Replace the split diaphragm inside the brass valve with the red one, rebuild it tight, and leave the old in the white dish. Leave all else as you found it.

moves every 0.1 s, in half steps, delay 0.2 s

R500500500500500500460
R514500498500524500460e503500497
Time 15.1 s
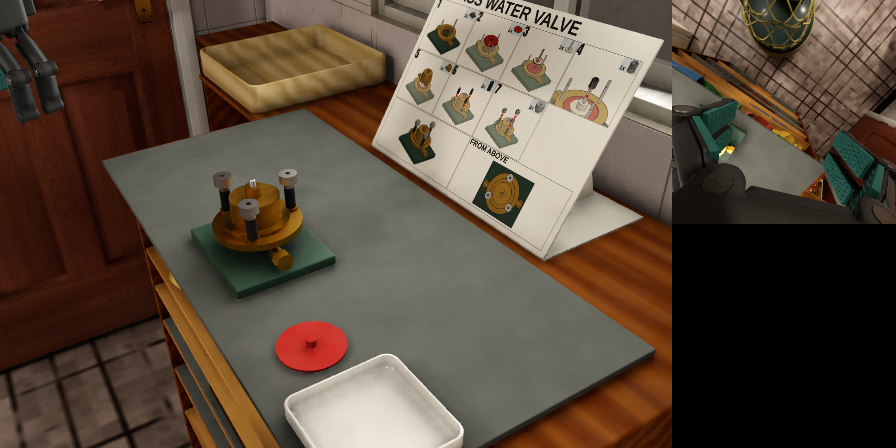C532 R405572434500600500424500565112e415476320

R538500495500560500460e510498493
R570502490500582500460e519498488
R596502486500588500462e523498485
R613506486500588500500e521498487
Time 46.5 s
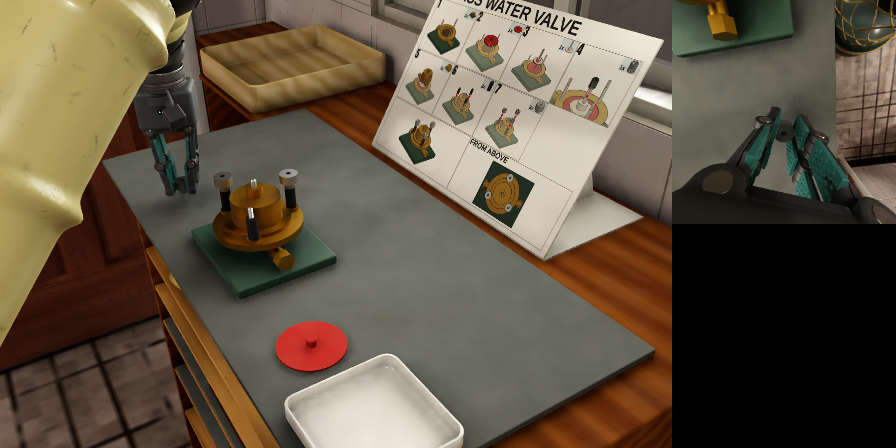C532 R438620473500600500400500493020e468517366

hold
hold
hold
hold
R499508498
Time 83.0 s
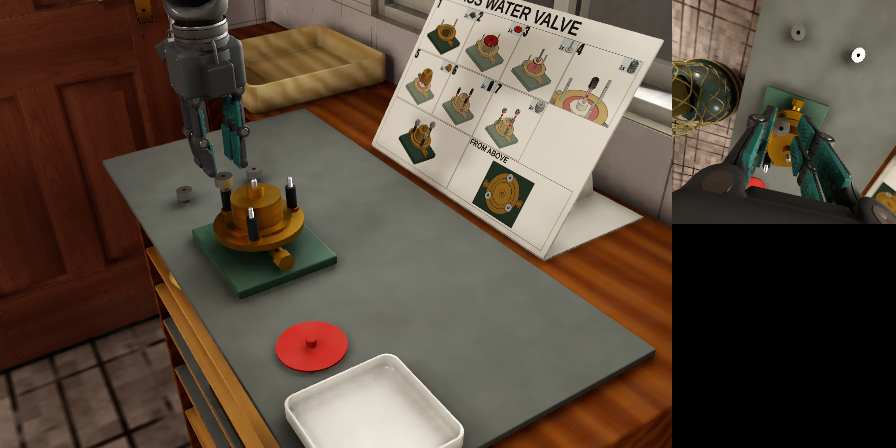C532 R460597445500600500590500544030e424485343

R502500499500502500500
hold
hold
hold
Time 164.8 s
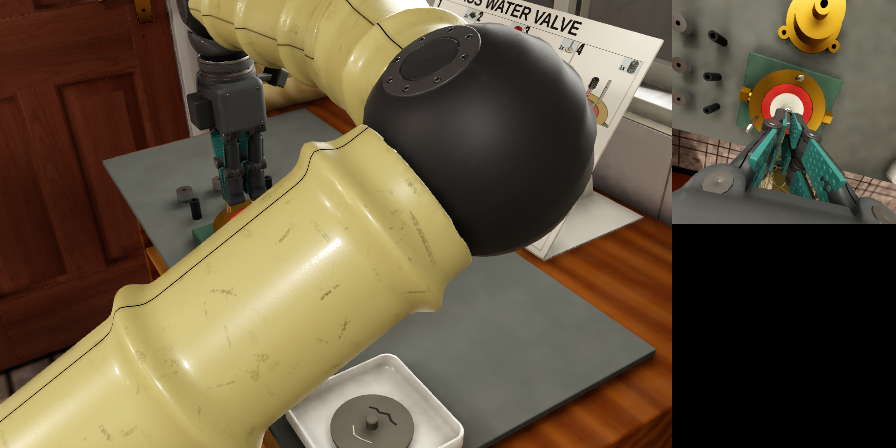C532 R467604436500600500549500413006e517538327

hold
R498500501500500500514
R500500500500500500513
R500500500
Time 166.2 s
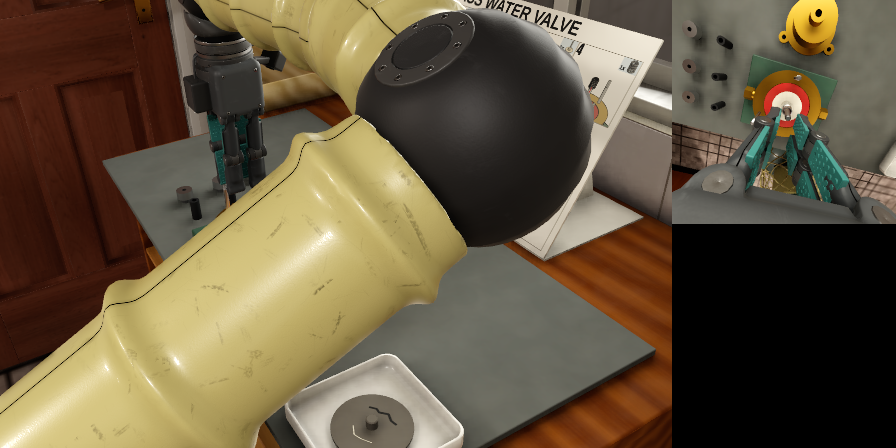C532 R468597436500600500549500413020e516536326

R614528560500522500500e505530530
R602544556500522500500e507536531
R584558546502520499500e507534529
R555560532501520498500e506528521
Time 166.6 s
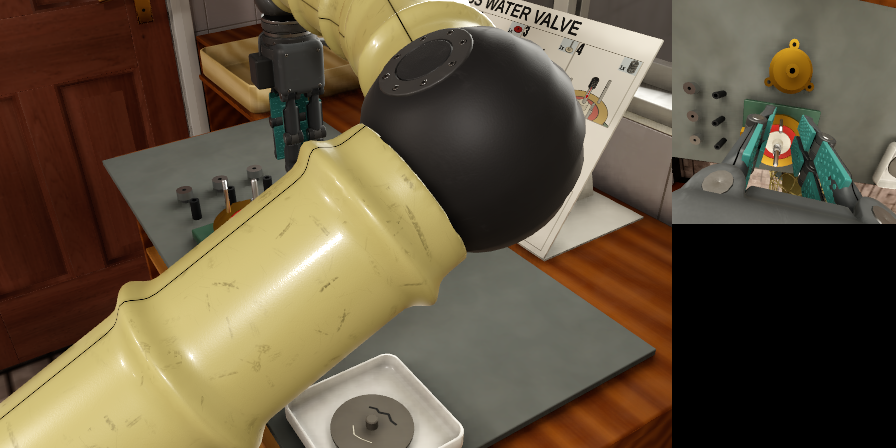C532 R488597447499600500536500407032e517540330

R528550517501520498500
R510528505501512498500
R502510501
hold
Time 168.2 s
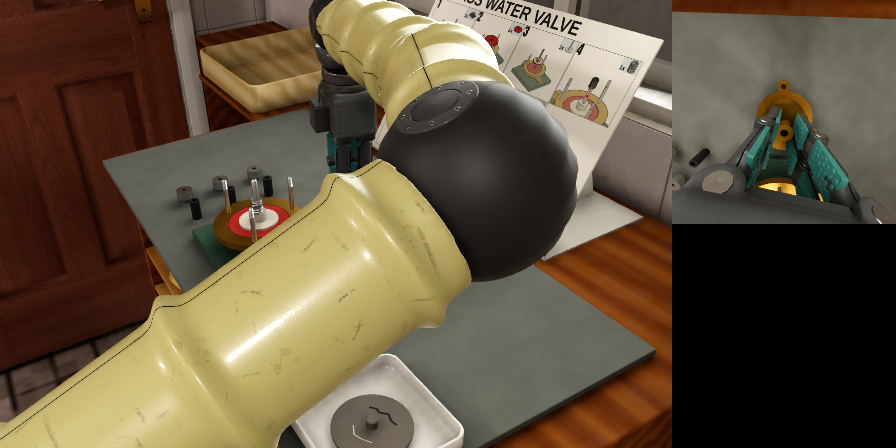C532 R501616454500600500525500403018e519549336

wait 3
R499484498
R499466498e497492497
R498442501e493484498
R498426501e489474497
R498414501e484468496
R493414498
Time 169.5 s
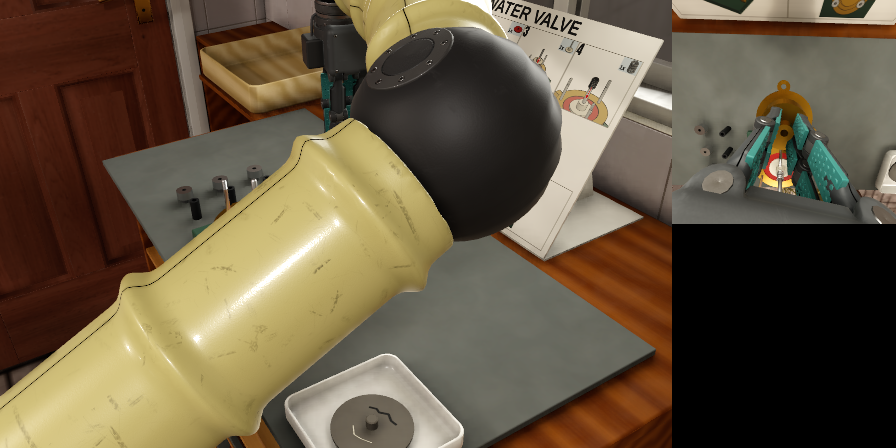C532 R499592453500600500525500403018e515539334

R411480453e494474473
R423490458e494478479
R438504466498504501500e496488487
R455514476e500494492
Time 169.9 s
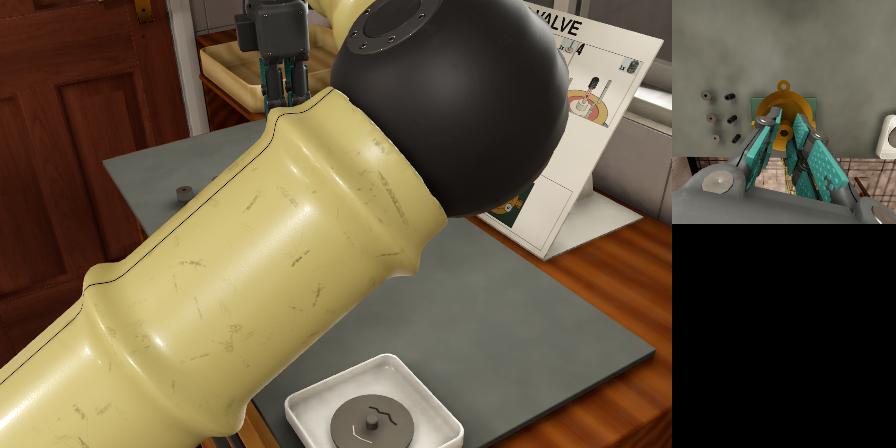C532 R481584443501600501523501403018e513532327

R476520488
R493522496
R498518501
R500510500
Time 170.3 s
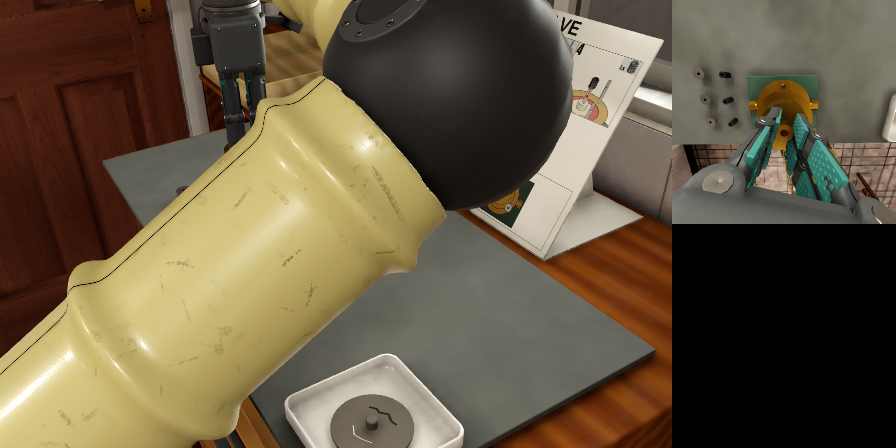C532 R471587437501600500521500402018e512530325

R500502500
hold
hold
R498498501
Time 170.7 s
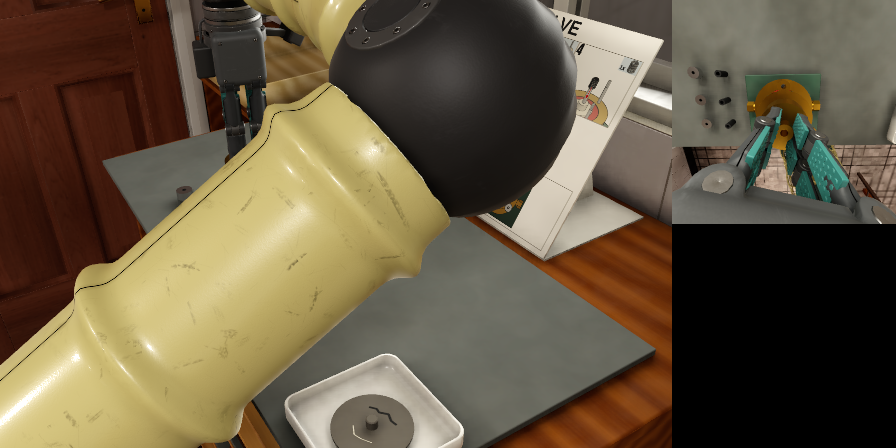C532 R471590437500600500521500402018e513531325

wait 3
R498500501
R498504501500498500500
R498508501
R498510501
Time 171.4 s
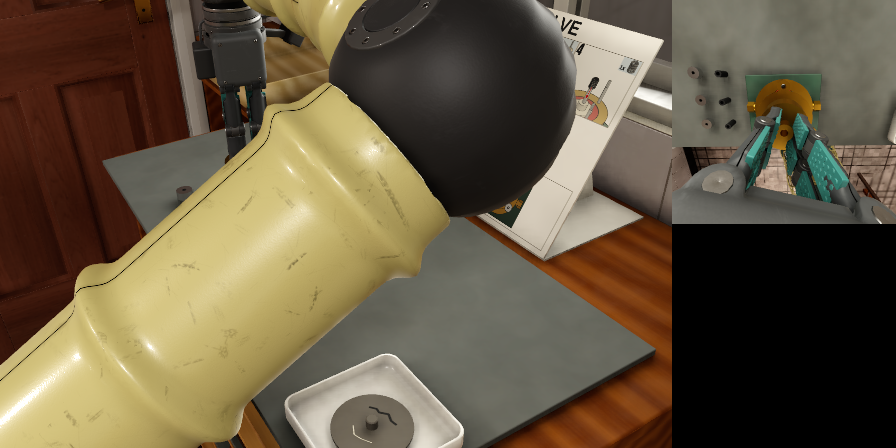C532 R471590438500600500521500402018e513531325

R498510501
R500506500
hold
hold
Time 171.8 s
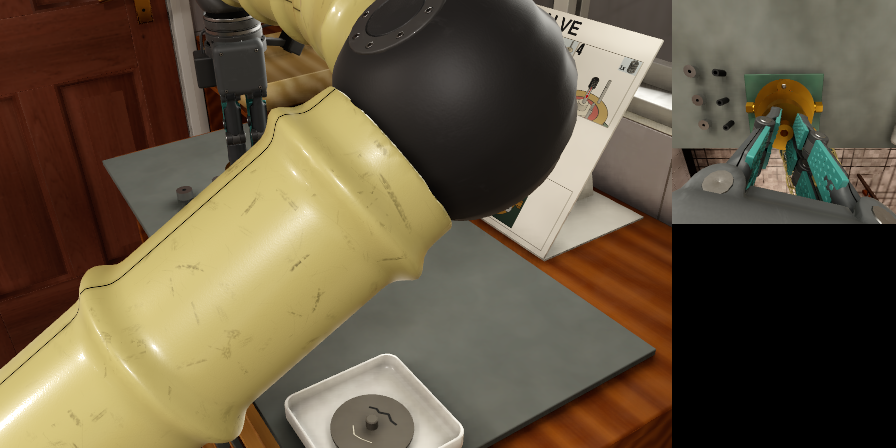C532 R470593438500600500522500402018e513532326

hold
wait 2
R498512499
R498524499
R500522500
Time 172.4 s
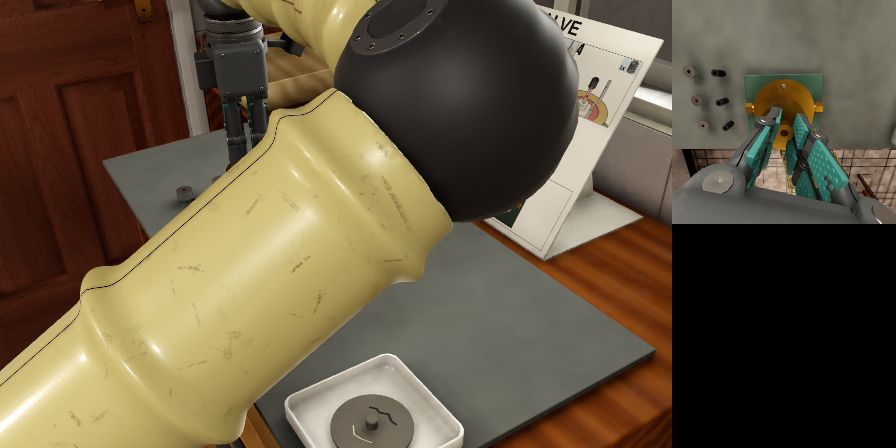C532 R471593438500600500522500402018e513532326

R500516500e507514502
Re506510500
hold
hold
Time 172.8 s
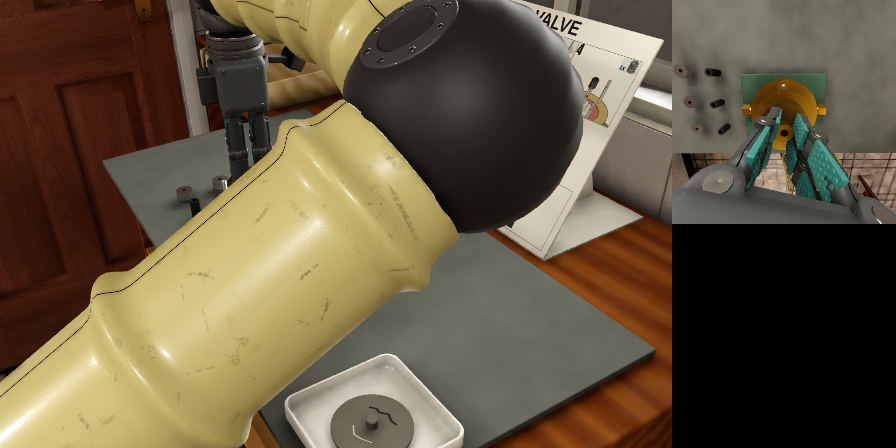C532 R470598438500600500522500402018e514534326

hold
hold
hold
R498512501
R498526501
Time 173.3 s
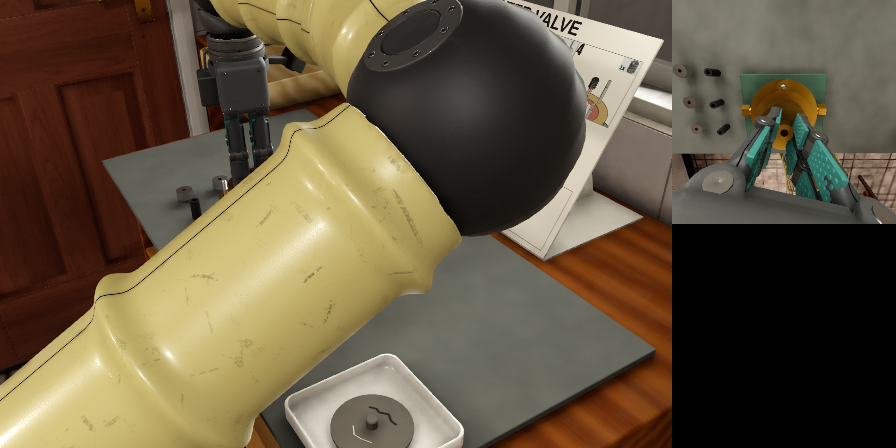C532 R471598438500600500522500402018e515534326

R500526500
R500518500500500500514
R499506498500500500513
R498500501
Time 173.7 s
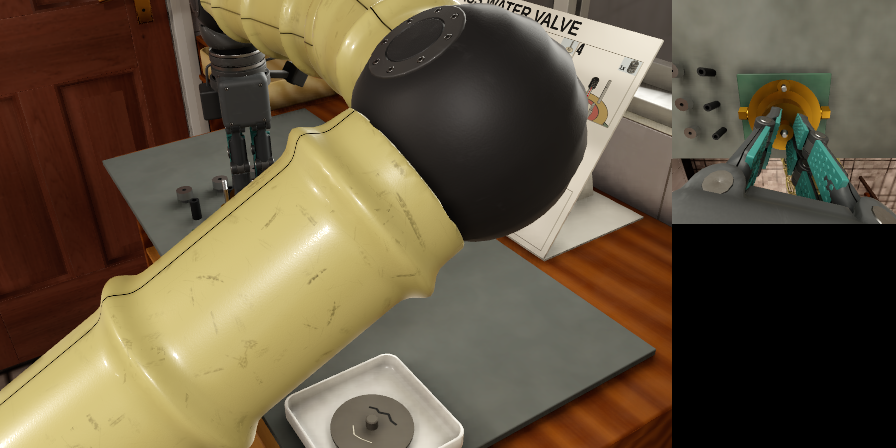C532 R471603438500600500522500402018e515536327

hold
hold
hold
R499490498
R499478498
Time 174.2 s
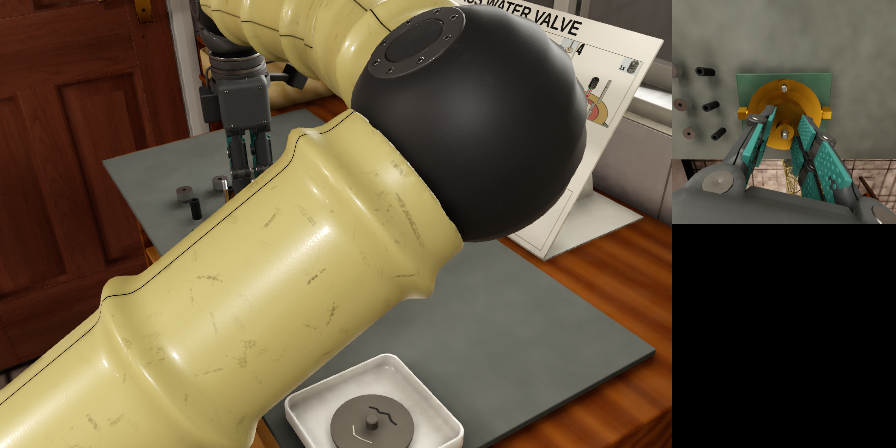C532 R470604438500600500522500402032e515536327

R500468500
R495462504500498500491e494492500
R469468522500486500500e486496525
R440484543500472500500e475498555
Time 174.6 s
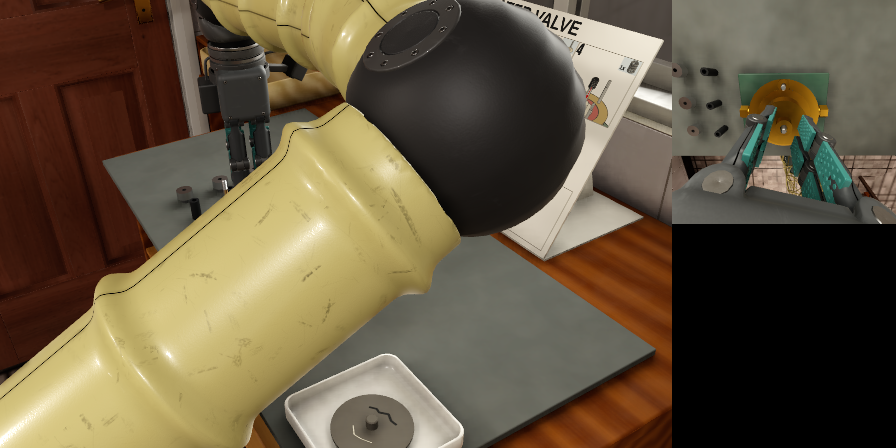C532 R470600437500600500522500402032e515534326

R417508558500464500500e464502577
R408528564500464500500e463512586
R414548561500464500500e467524587
R424562554502464499500e473532579
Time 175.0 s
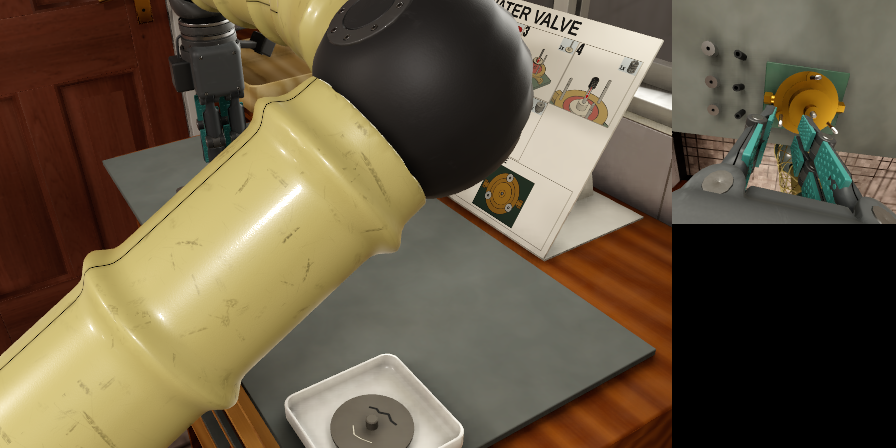C532 R459596446500600500539500408031e509534337

R445570539502464501500
R467566522502466501500
R488546510502480501500
R496526501
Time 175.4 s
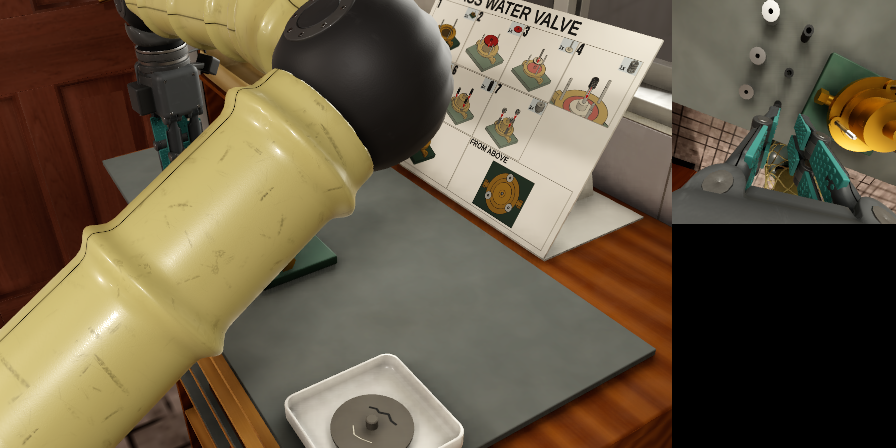C532 R443608457500600499562499422023e503540354

R498510499500498500500
R500506500
hold
R500502500
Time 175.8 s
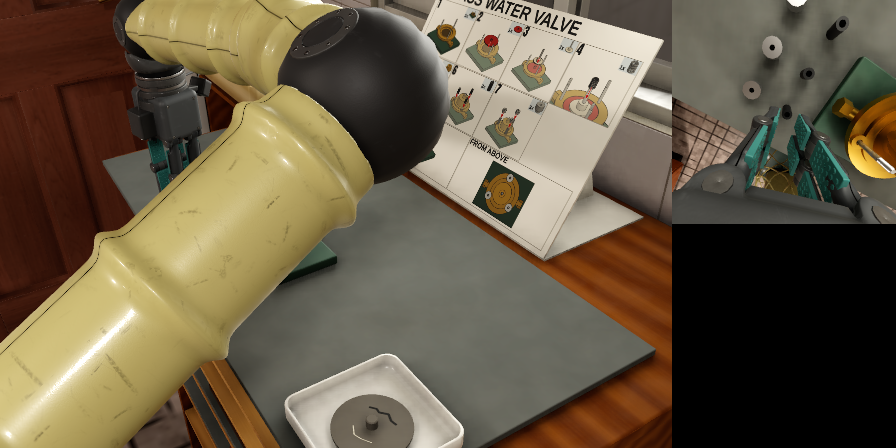C532 R442615458500600500569500428023e503543356

hold
hold
hold
R500514500e505512503
R500528500e507518504
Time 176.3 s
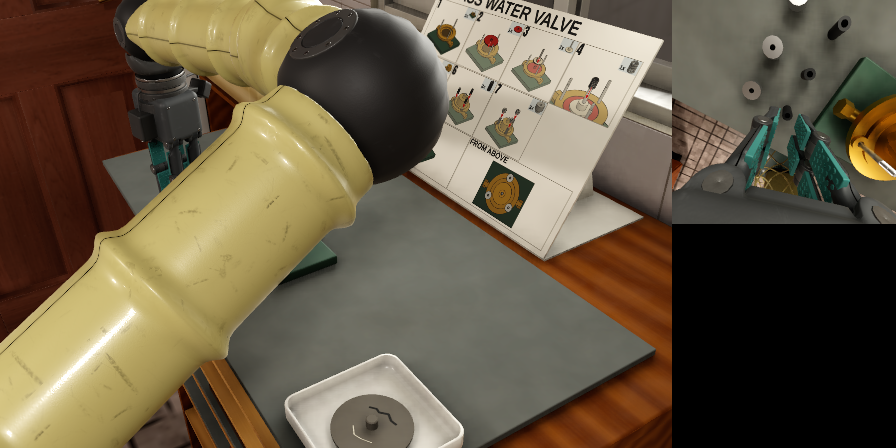C532 R442616458500600500570500428023e503543356

R500530500
R500518500500500500477
R499508498
hold
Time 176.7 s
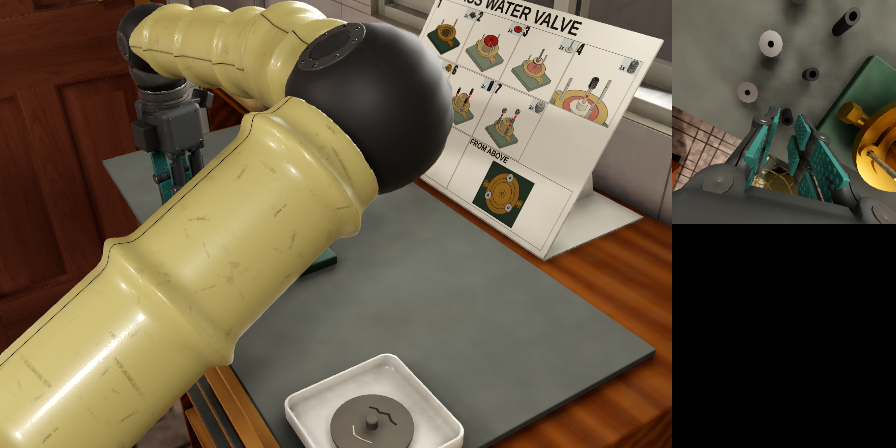C532 R442620458500600500570500428023e504546357

hold
hold
hold
R500484500
R500466500
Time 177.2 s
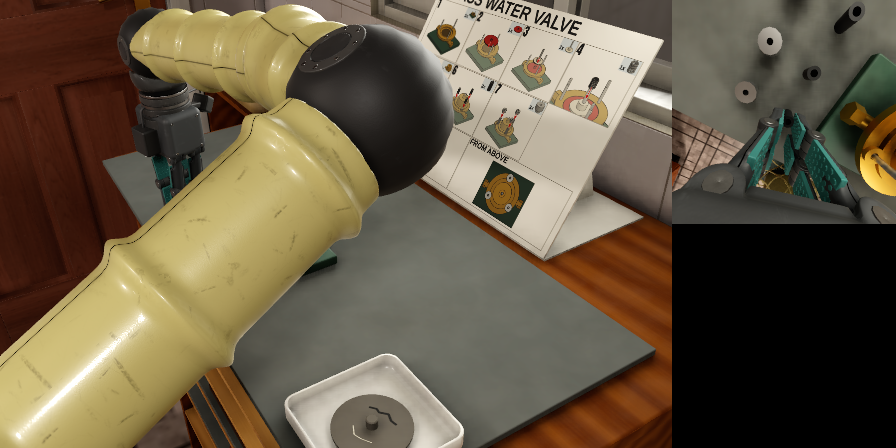C532 R442621458500600500570500428013e505546357

R498444501e493480492
R501434496e494478487
R517428478500488500500e507476469
R533428455500476500500e526480446
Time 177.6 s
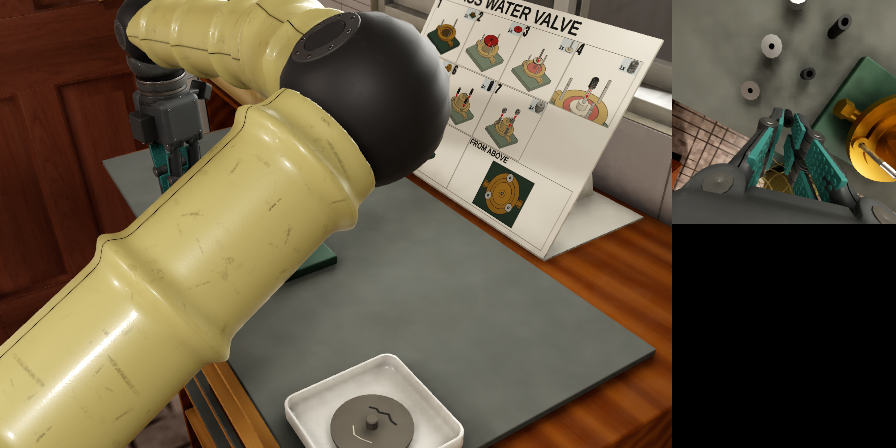C532 R442615458500600500570500428013e504543356

R552434430500472500500e543488425
R565446416500472500500e550494408
R569458409498472501500e553502403
R568468411498470499500e550510406
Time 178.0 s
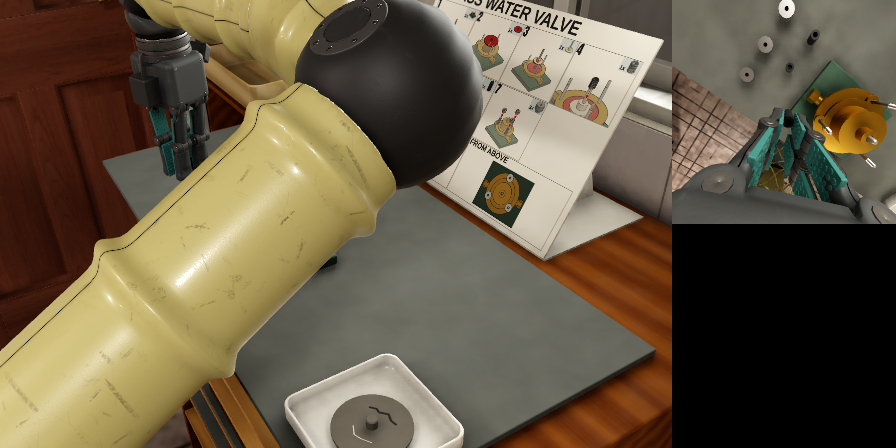C532 R448600449500600501579500439013e509539345

R562482421498470499500e542516417
R552492430498472499500e537520427
R541502446498472501500
R530510460498472501500
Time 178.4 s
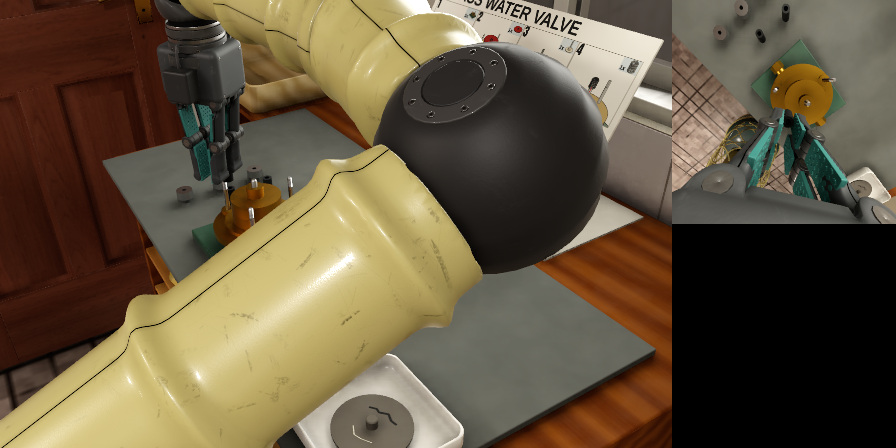C532 R463593430500600501590500457013e519541324

R517516478498482499500
R505514494
R498510501
R498508501
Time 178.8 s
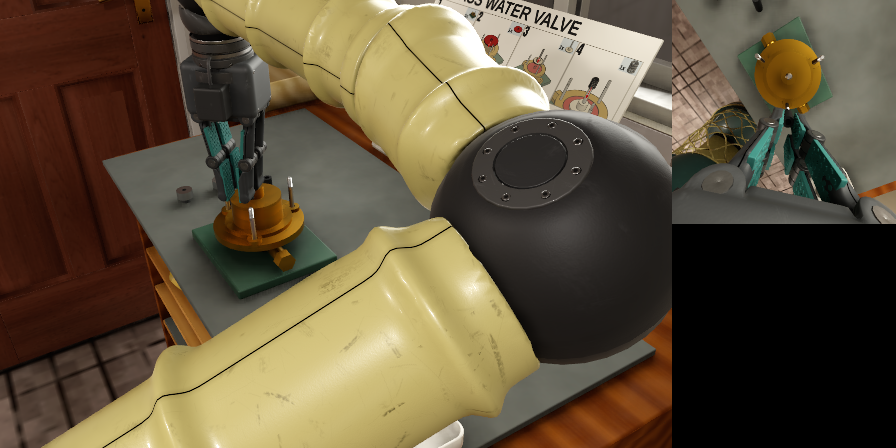C532 R469594421500600500597500474013e524545315

hold
hold
hold
hold
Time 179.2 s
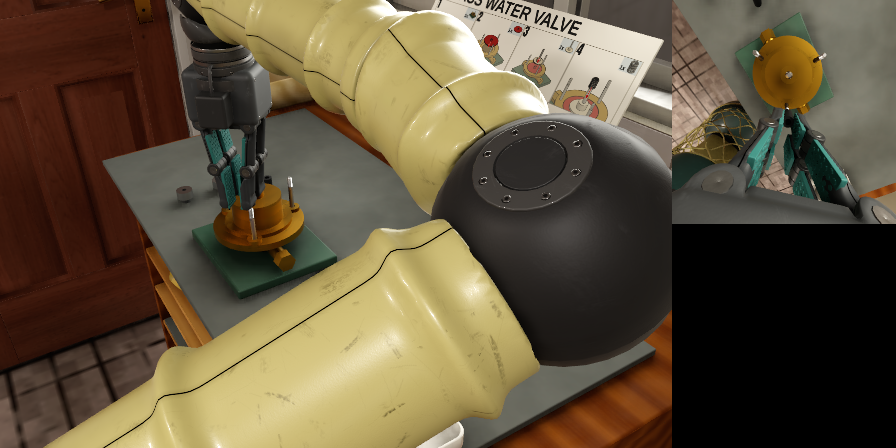C532 R469596421500600500597500475013e524545315

hold
R500502500
R499506502
R499512502
R498514501
R500510500
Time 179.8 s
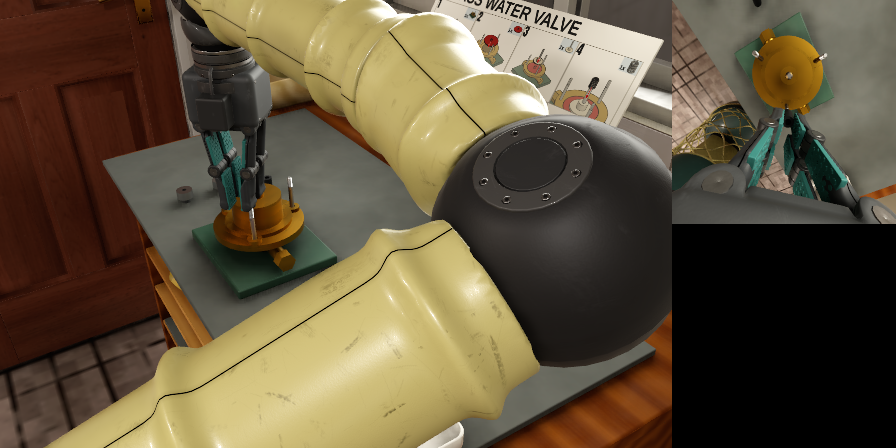C532 R469597421500600500597500474013e525545315

R500504500
R500502500
hold
hold
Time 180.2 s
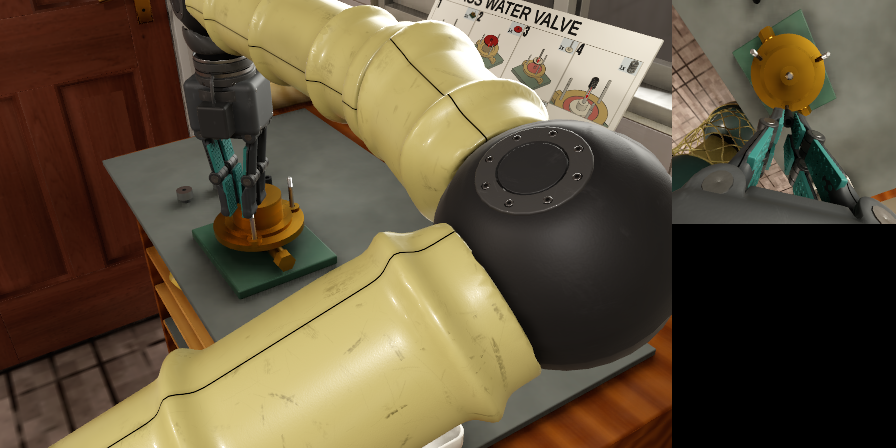C532 R469599421500600500597500475013e525546315

hold
R498518501e507514502
R500536500
R500540500
R498532501501500502500
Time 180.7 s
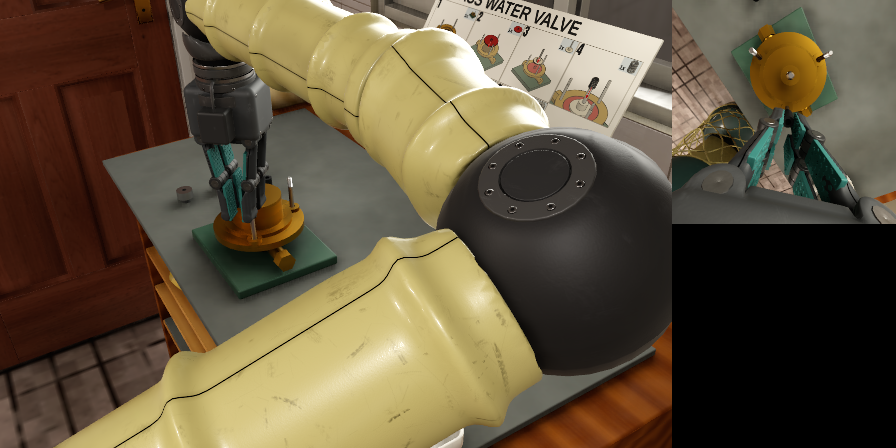C532 R469601421501600500597499474013e525547316

R498522501
R500514500500500500515
R500506500500500500510
hold
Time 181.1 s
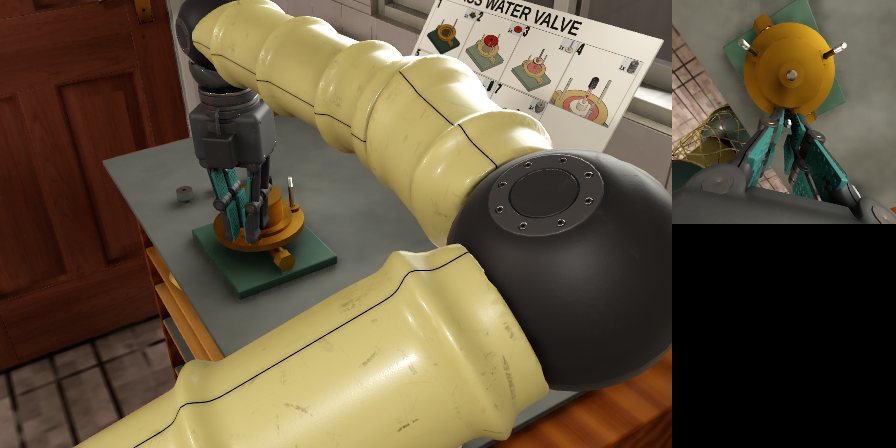C532 R469608421500600500597500474013e527550316

hold
hold
hold
R498482501
R500462500e495488497
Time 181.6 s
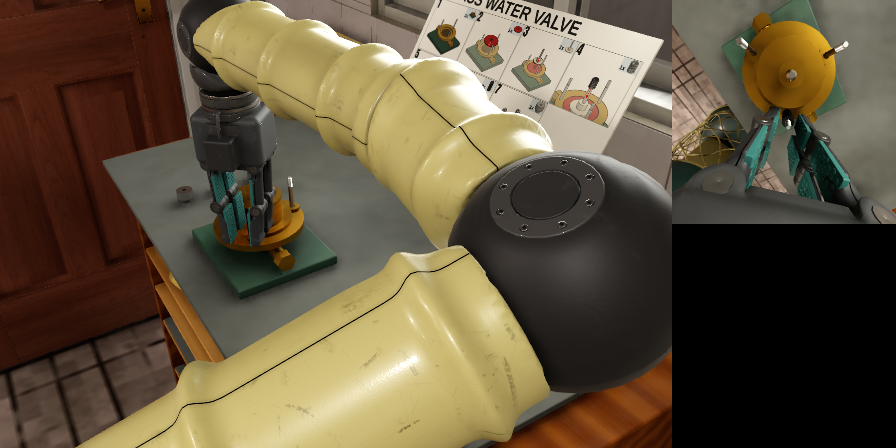C532 R469608421500600500597500474023e527550316

R500444500e493482496
R500438506500506500500e486474502
R495450539500534500500e476466530
R493474577500564500500e464464561
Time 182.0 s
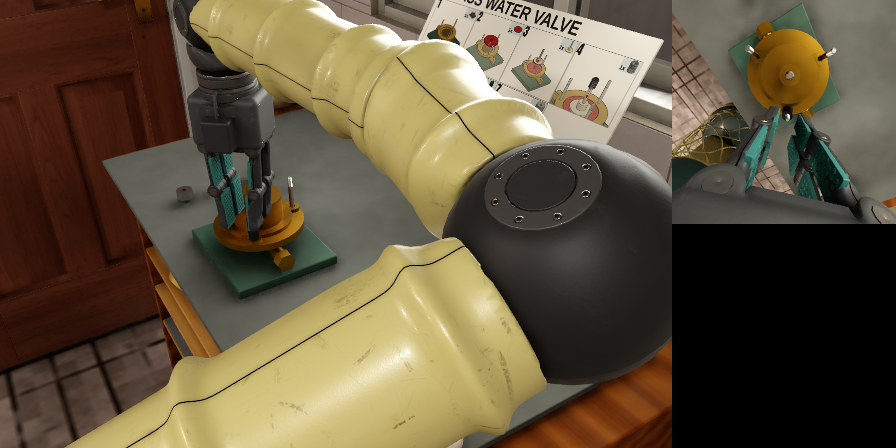C532 R470601421500600500597500474023e526548315

R492498607498578501500e454468584
R493512617500580500500e449476594
R493520619502582499500e447484597
R493530619501582498500e445492597
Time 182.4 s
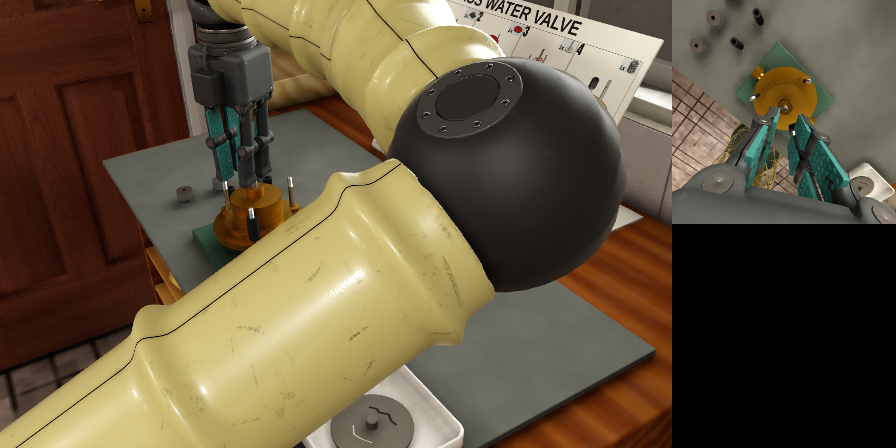C532 R469595436499600499579500439023e518541327

R493542617502582499500e443500596
R492550609502582499500e445508589
R495556589502580499500e454512576
R495558568502580499500e461510559
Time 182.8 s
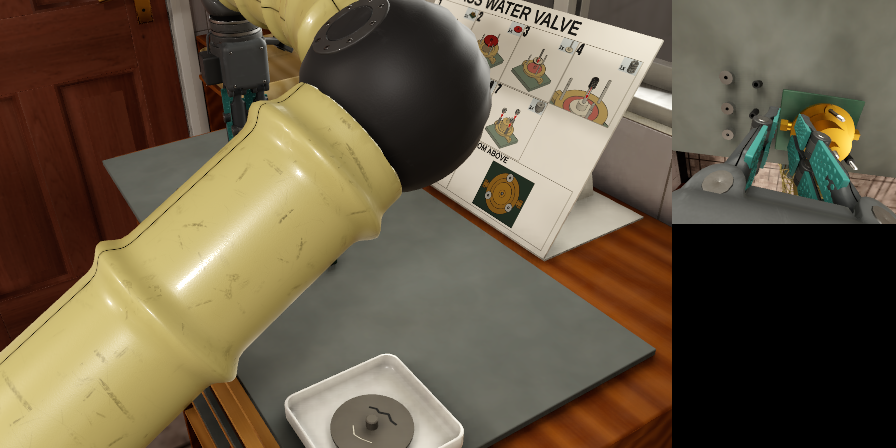C532 R467601461499600499530499404023e506539348

R498554542502582499500e471502536
R500546521501576498500e482498518
R500526506501548498500
hold
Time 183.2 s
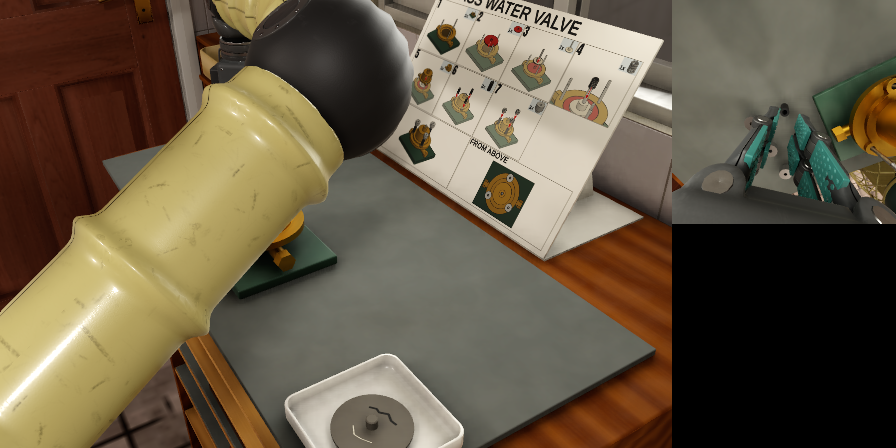C532 R466612477499600499470499405023e497541362

R500500500502502499500
hold
hold
hold
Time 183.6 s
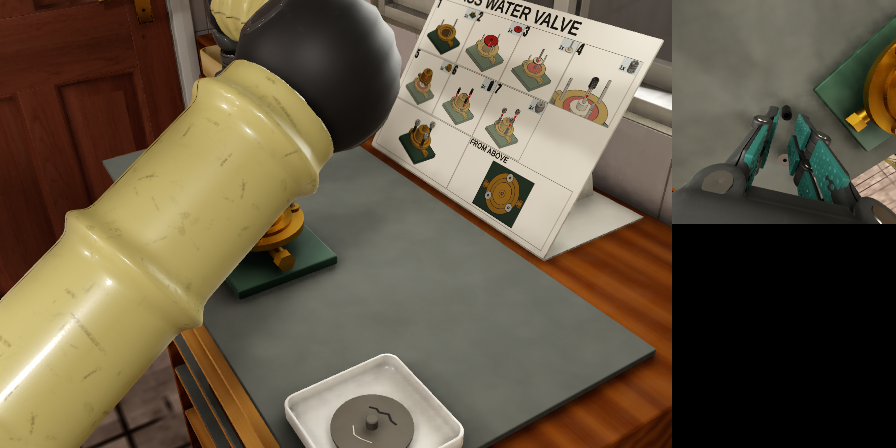C532 R466616478500600500450500413023e496541363

R500514500
R500528500
R500530500
R500520500500500500477
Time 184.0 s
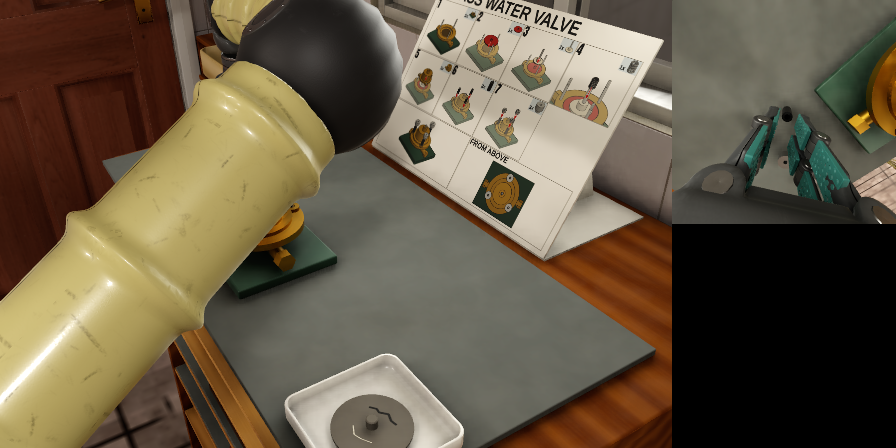C532 R467618478500600500450500413023e496541363

hold
R500502500
hold
hold
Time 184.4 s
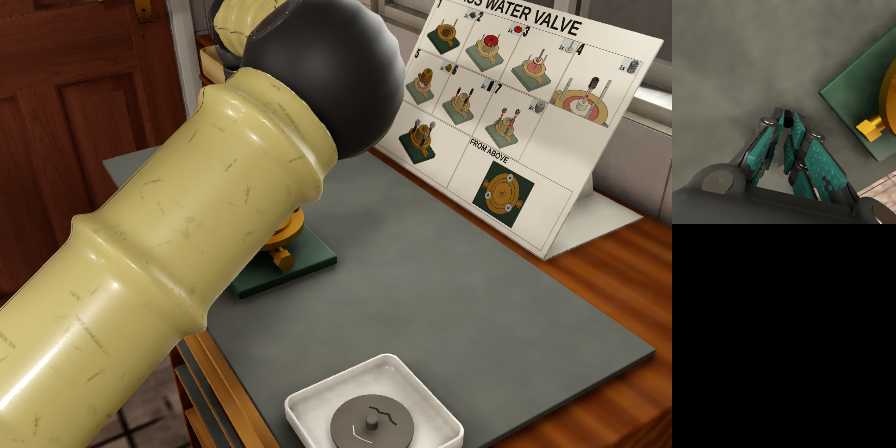C532 R467621478500600500450500413012e497542363

hold
R500490500
R501476498500506500500
R507448488500540500500e494468481
R515424473500578500500e491444463
R525412451500594500500e493428442
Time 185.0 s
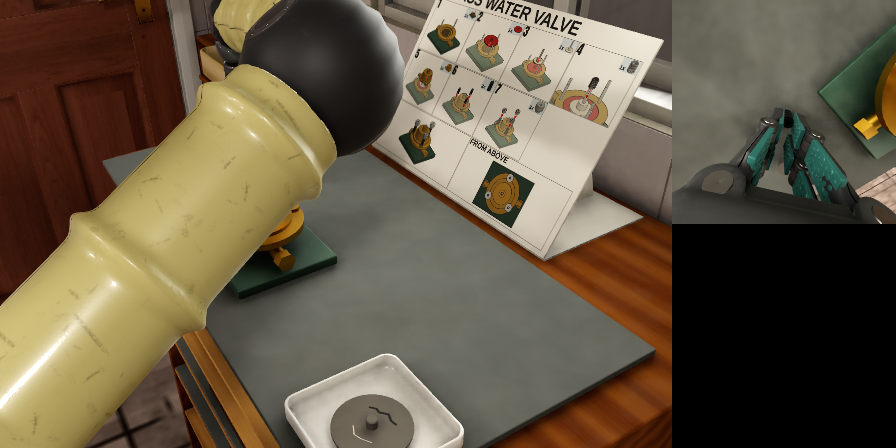C532 R467619478500600500449500414012e496541363

R535416434500596500500e497424426
R542428423499596502500e499428417
R543442421499598502500e495432418
R541458427498598501500e491440426
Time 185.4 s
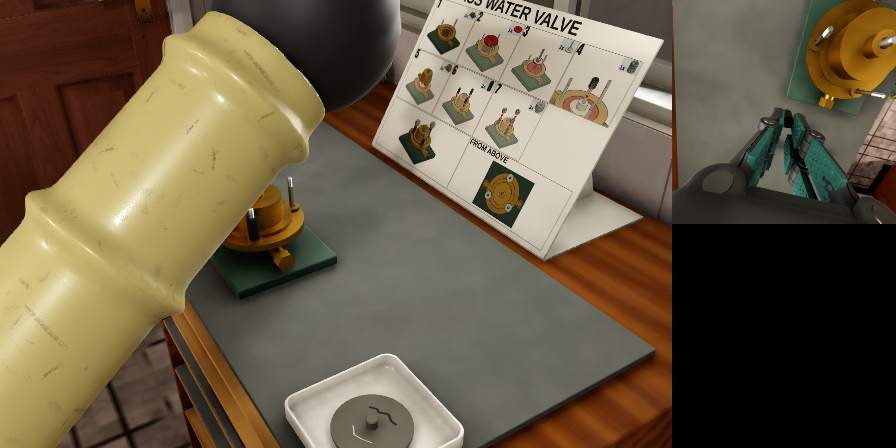C532 R472602468501600501407501462012e495527351

R537474435498598501500e485446436
R528492448498596501500e478452452
R522504460498590501500e474460468
R513510480498556501500e481478487
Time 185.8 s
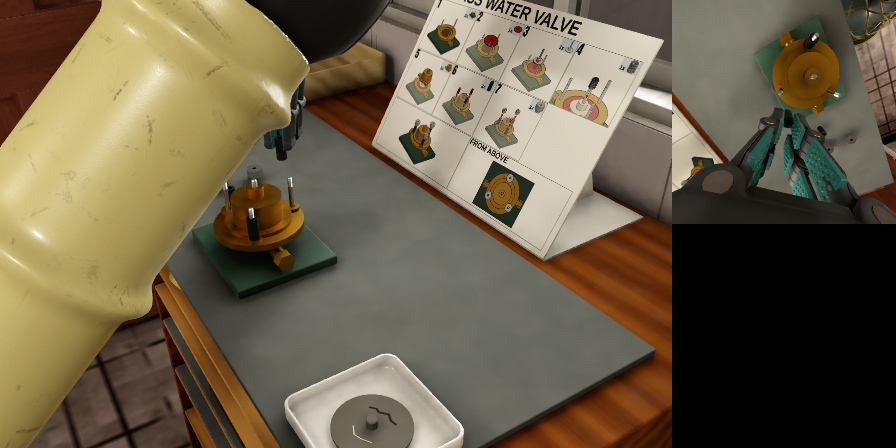C532 R481593452500600501406500534012e494513334

R505512494500520500500e495494497
R500510500e501502502
R500506500e501502502
Re501502502
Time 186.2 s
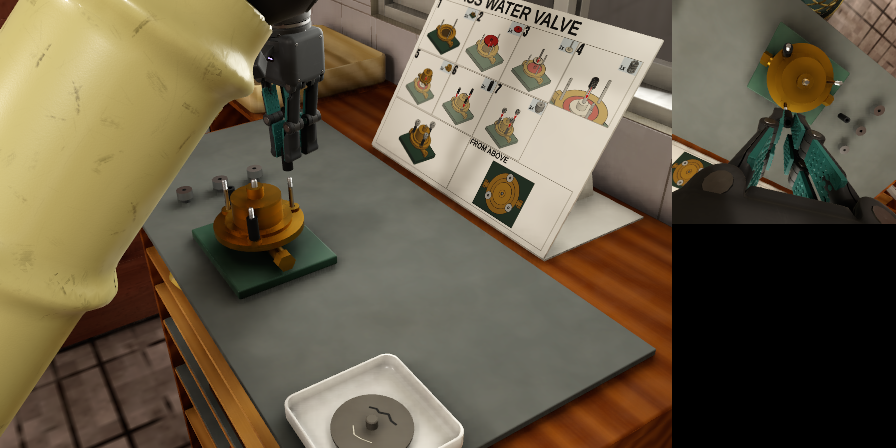C532 R484594447500600500429500570012e490508330

R500500500
hold
hold
hold
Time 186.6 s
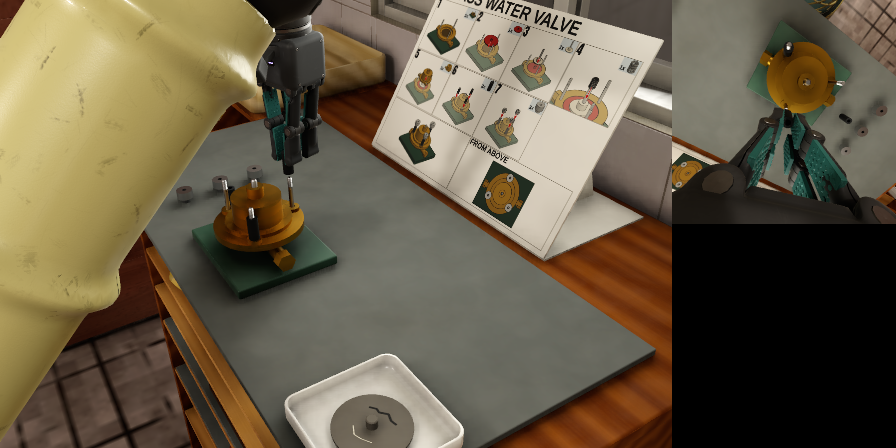C532 R484595446500600500429500570012e490508330

hold
R500504500
R499508498
R499512498
R498512501
R498510501
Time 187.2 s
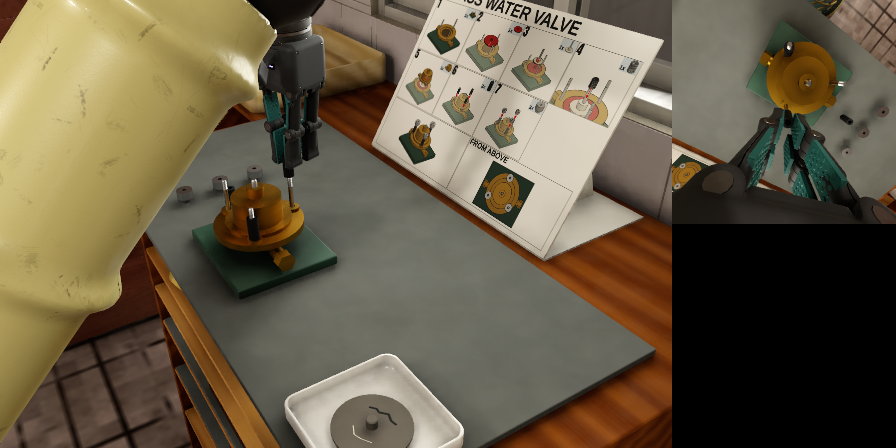C532 R484597446500600500429500570012e491509330

R500508500
hold
hold
hold
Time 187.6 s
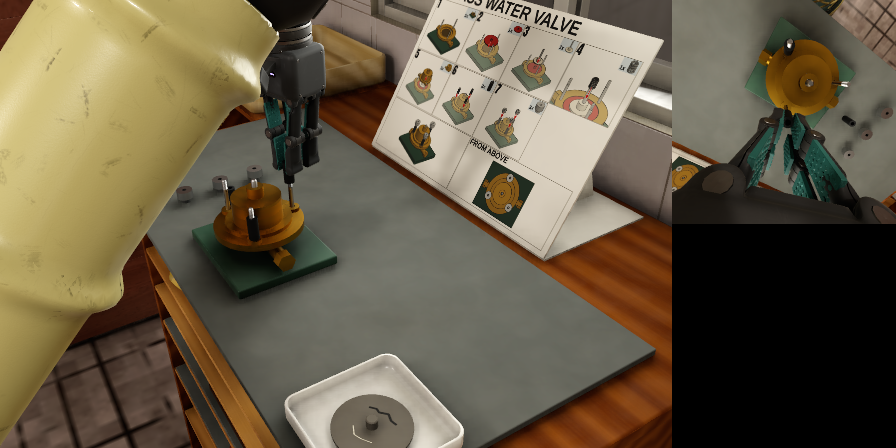C532 R484599446500600500429500570012e491509330

hold
R498518501
R498536501
R500540500e509512510
R500532500e510512507
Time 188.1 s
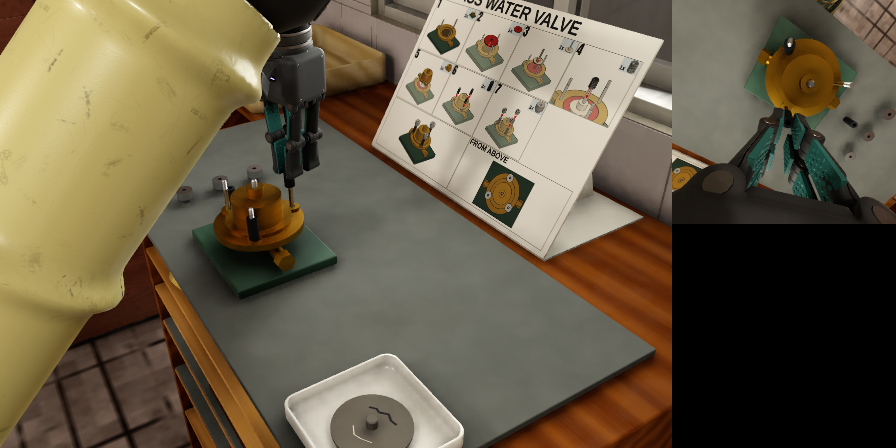C532 R484601446500600500429500570012e491509331

R500522500e506508507
R500514500500500500514e501504504
R498506501500500500510e501502502
Re501502502
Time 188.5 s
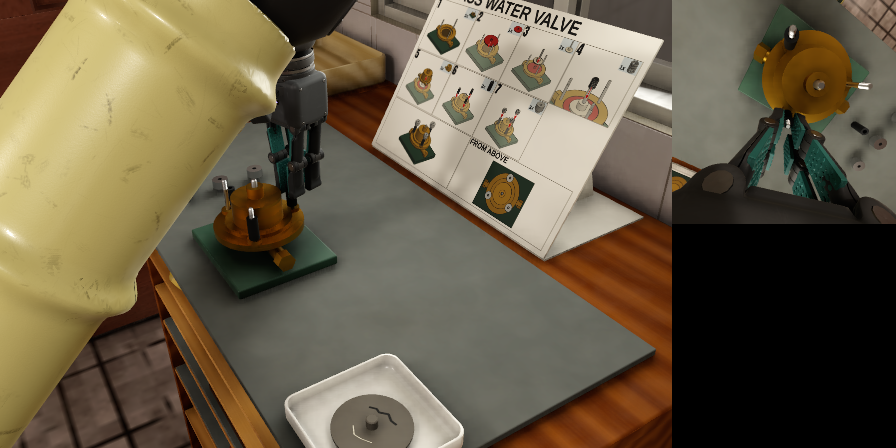C532 R484608446500600500429500570012e492511333

hold
hold
hold
R500486500
R500474500
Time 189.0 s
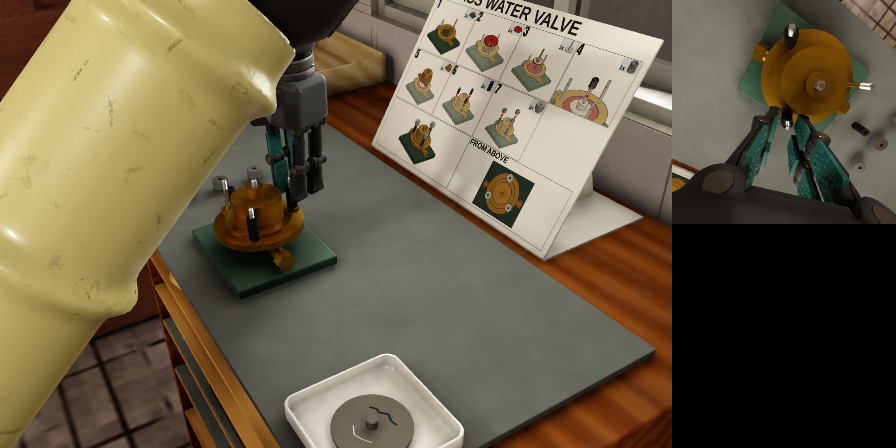C532 R484608446500600500429500570022e493512333

R498460499
R493456504500498500500e493490496
R465466531499480498500e490502524
R435484561499458498500e482516559
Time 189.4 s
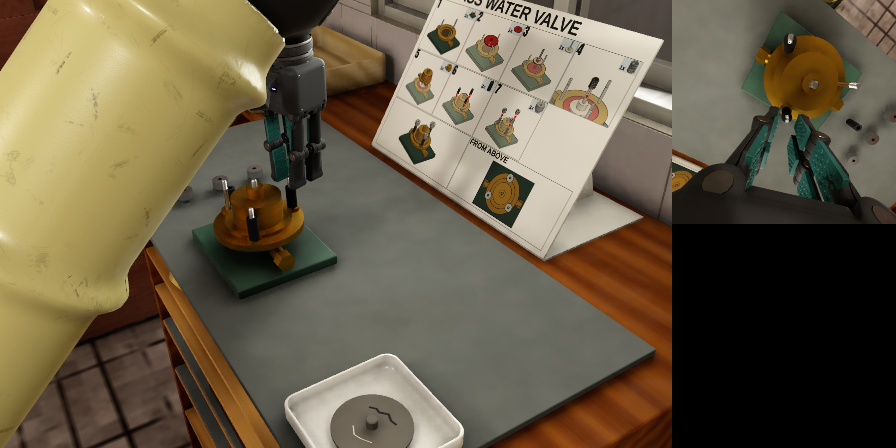C532 R484602446500600500429500570022e491510331

R414514582498448501500e475530585
R407538588500448500500e474540595
R418558576500448500500e480548589
R433566562500448500500e488550574
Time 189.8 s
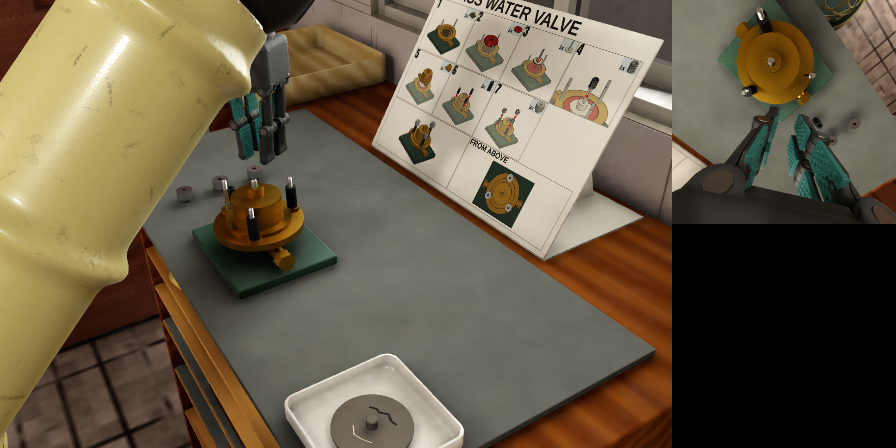C532 R470601460500600499411500546022e488513342

R456560540502448499500e503546551
R475548522502452501500
R492526507502470501500
hold
